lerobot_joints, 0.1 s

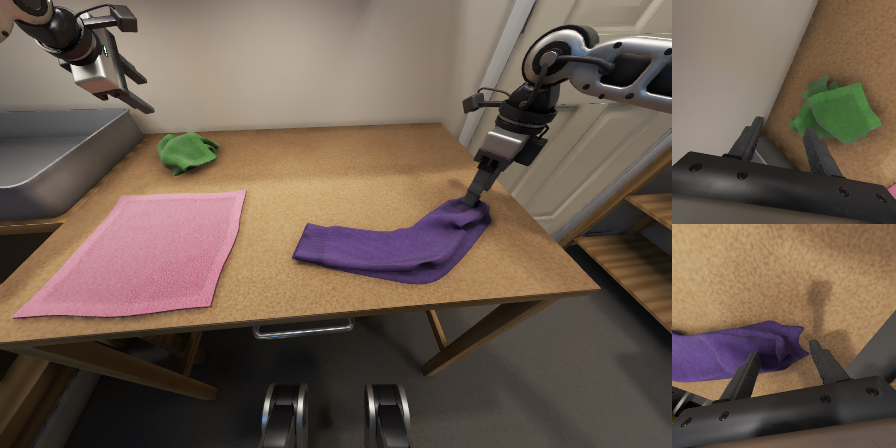R joints 106 54 -102 94 -77 91 -4, 460 -274 151, -5 4 -100, 68 -73 -6, 67. L joints 103 55 -88 71 77 -66 -56, 643 409 265, 66 7 -74, -71 -25 -66, 55. Torso joints 221. Base. Head 0 47. Camera 120 0 423, 68 0 -73, 0 -100 0
{"right_j1.pos": 106.0, "right_j2.pos": 54.0, "right_j3.pos": -101.5, "right_j4.pos": 94.4, "right_j5.pos": -76.9, "right_j6.pos": 91.2, "right_j7.pos": -3.6, "right_grip.pos": 61, "left_j1.pos": 103.3, "left_j2.pos": 55.1, "left_j3.pos": -88.1, "left_j4.pos": 70.9, "left_j5.pos": 77.2, "left_j6.pos": -65.7, "left_j7.pos": -56.1, "left_grip.pos": 50, "t1.pos": 221.2, "forward.pos": 0.0, "left.pos": 0.0, "turn_left.pos": 0.0, "pan.pos": 0.0, "tilt.pos": 47.0}

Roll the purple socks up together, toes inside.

{"right_j1.pos": 103.6, "right_j2.pos": 54.0, "right_j3.pos": -102.2, "right_j4.pos": 94.9, "right_j5.pos": -78.6, "right_j6.pos": 88.6, "right_j7.pos": -3.4, "right_grip.pos": 61, "left_j1.pos": 103.3, "left_j2.pos": 55.0, "left_j3.pos": -88.1, "left_j4.pos": 70.9, "left_j5.pos": 77.2, "left_j6.pos": -65.8, "left_j7.pos": -56.0, "left_grip.pos": 50, "t1.pos": 221.2, "forward.pos": -0.1, "left.pos": 0.0, "turn_left.pos": 0.0, "pan.pos": 0.0, "tilt.pos": 47.0}
